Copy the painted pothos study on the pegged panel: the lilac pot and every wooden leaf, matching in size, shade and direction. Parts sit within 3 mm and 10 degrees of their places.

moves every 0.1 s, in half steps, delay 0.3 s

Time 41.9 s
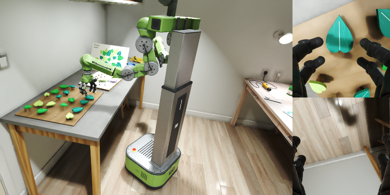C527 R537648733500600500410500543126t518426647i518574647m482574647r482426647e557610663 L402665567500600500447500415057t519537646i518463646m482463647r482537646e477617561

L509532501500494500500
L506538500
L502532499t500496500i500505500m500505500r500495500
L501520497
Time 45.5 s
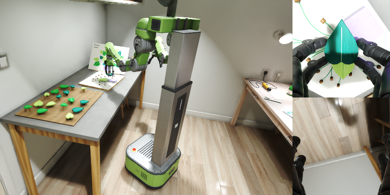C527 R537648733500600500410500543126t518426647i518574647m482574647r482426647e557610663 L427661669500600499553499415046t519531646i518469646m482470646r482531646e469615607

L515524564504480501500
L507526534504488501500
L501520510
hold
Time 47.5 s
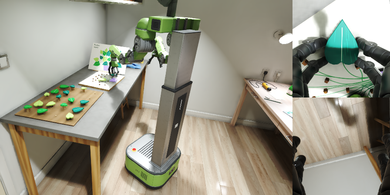C527 R537648733500600500410500543126t518426647i518574647m482574647r482426647e557610663 L432672690500600500569500428046t519531647i518470646m482470646r482531646e468608622

Lt500501500i500499500m500499500r500501500
Lt500502500i500499500m500499500r500502500
L499496498t500502500i500498500m500498500r500502500
L499494498t500503500i500497500m500497500r500503500
L501488497
L500482494500502500500t500502500m500497500r500502500
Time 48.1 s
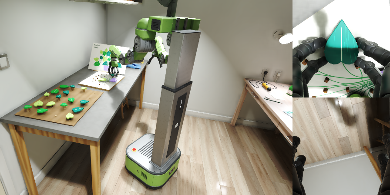C527 R537648733500600500410500543126t518426647i518574647m482574647r482426647e557610663 L432671690500600500569500428048t519533647i518468646m482468647r482533646e468608622

L499472485500506500500t500502500i500497500m500497500r500503500
L496464476500512500500t500502500m500497500
L492470456499522498500
L488480439499532498500
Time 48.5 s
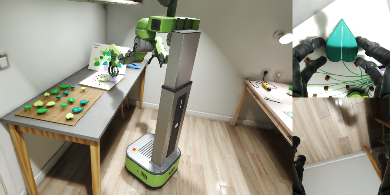C527 R537648733500600500410500543126t518426647i518574647m482574647r482426647e557610663 L431669689500600500568500427054t519535647i518466646m482465647r482535646e468608621

L487492429500536500500i500499501
L486496427500538500500
L486498427497538499500
L485500429497538499500
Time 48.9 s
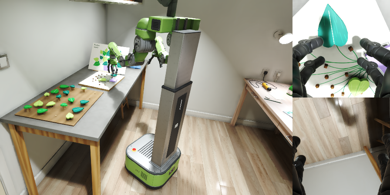C527 R537648733500600499410500543126t518426647i518574647m482574647r482426647e557610663 L430663680500600501554501416057t519537647i518464646m482463646r482537646e469614612

L485502429498538501500
L485500429498538501500
L487500429497538499500
L487500429497538499500
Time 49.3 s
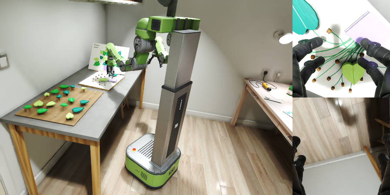C527 R537648733500600500410500543126t518426647i518574647m482574647r482426647e557610663 L426663665500600501529501404058t519537647i518463647m482463646r482537646e470619602

L484500427498538501500
L484500427498538501500
L485500429497538499500
L487502429497538499500
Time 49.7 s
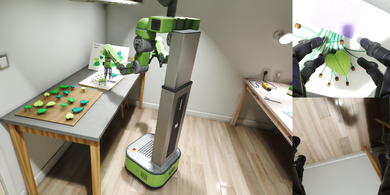C527 R537648733500600500410500543126t518426647i518574647m482574647r482426647e557610663 L423663651500600501501501400058t519537647i518463647m482463646r482537646e472621592

L487500429498538501500
L485500429500538500500
L485500429500536500500
L487500430498536501500
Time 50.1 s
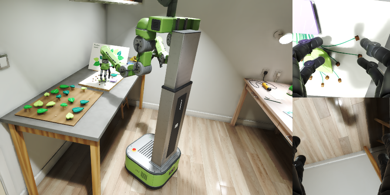C527 R537648733500600500410500543126t518426647i518574647m482574647r482426647e557610663 L420663636500600500473500404058t519537647i518463647m482463646r482537646e475622584

L487500430498538501500
L485500431498538501500
L485500431498538501500
L487500430498538501500
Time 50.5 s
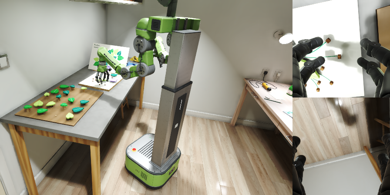C527 R537648733500600500410500543126t518426647i518574647m482574647r482426647e557610663 L417663621500600501448500415058t519537647i518463647m482463646r482537646e478621576

L487500430497538499500
L487498430499536498500
L485498431500536500500
L485500431498538501500
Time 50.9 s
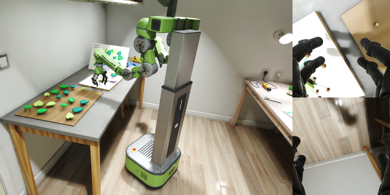C527 R537648733500600500410500543126t518426647i518574647m482574647r482426647e557610663 L414663606500600500426500433058t519537647i518463647m482463646r482537646e480620570

L487500429498538501500
L487500430498538501500
L487500430500536500500
L485498431500536500500
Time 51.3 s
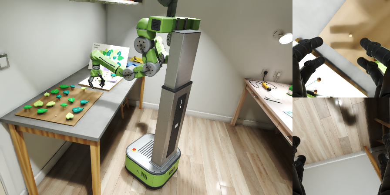C527 R537648733500600500410500543126t518426647i518574647m482574647r482426647e557610663 L411663592500600500410500456058t519537647i518463647m482463646r482537646e482618566

L487498430498538501500
L487498430499538503500
L487500429499538503500
L487500430498538501500
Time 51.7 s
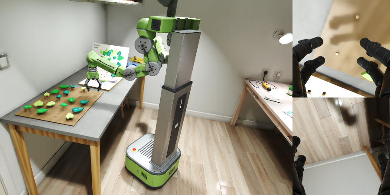C527 R537648733500600500410500543126t518426647i518574647m482574647r482426647e557610663 L408663577500600501402501481058t519537647i518463647m482463646r482537646e482616563

L485498431498538501500e485496486
L485498431500536500500e483496487
L487500430500536500500e484494484
L488500434498536501500
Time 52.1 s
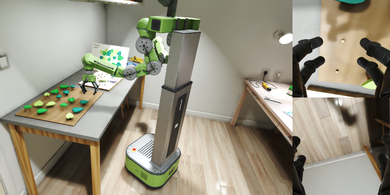C527 R537648733500600500410500543126t518426647i518574647m482574647r482426647e557610663 L405663562500600500400500510058t519537647i518463647m482463646r482537646e480614560

L493498460498522501500
L497496486
hold
hold
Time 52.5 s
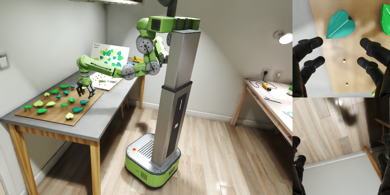C527 R537648733500600500410500543126t518426647i518574647m482574647r482426647e557610663 L402663548500600500406500535058t519537647i518463647m482463646r482537646e477613557

hold
L502500499
hold
L503500501
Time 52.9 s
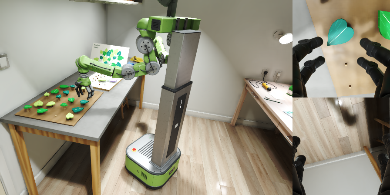C527 R537648733500600500410500543126t518426647i518574647m482574647r482426647e557610663 L402663548500600500407500536058t519537647i518463647m482463646r482537646e477613557

hold
hold
hold
L496500470500516500500
L491500442500532500500
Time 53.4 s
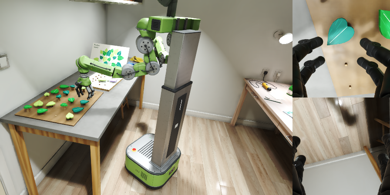C527 R537648733500600500410500543126t518426647i518574647m482574647r482426647e557610663 L402663548500600500407500536058t519537647i518463647m482463646r482537646e477613557

L487498429500538500500
L485498429500538500500
L485500431501538502500
L488500432499538503500
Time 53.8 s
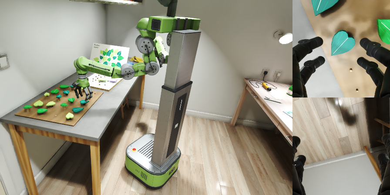C527 R537648733500600500410500543126t518426647i518574647m482574647r482426647e557610663 L400663539500600500415500552058t519537647i518463647m482463646r482537646e474611554

L489502436498534501500
L491504442500530500500
L494506458500522500500
L496508474498514501500
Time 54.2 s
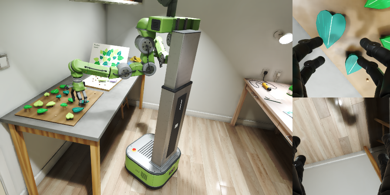C527 R537648733500600500410500543126t518426647i518574647m482574647r482426647e557610663 L397664524500600500432500573058t519537647i518463647m482463646r482537646e469609549

L499504490
L501500497
hold
L502498499501500502500
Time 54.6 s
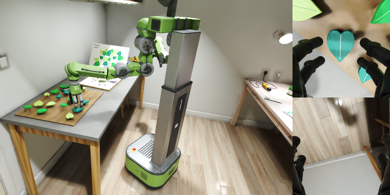C527 R537648733500600500410500543126t518426647i518574647m482574647r482426647e557610663 L395665518501600500441500581058t519537647i518463647m482463646r482537646e467608546

hold
hold
L501514497
L499528496500502500500
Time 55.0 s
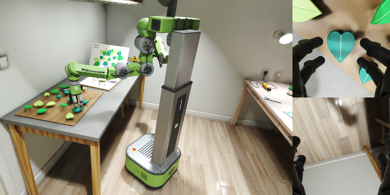C527 R537648733500600500410500543126t518426647i518574647m482574647r482426647e557610663 L395665518500600500441500581058t519537647i518463647m482463646r482537646e467608546

L499536498
L500534500t500497500i500503500m500503500r500497500
L502524499t500495500i500505500m500505500r500495500
L502512499t500495500i500505500
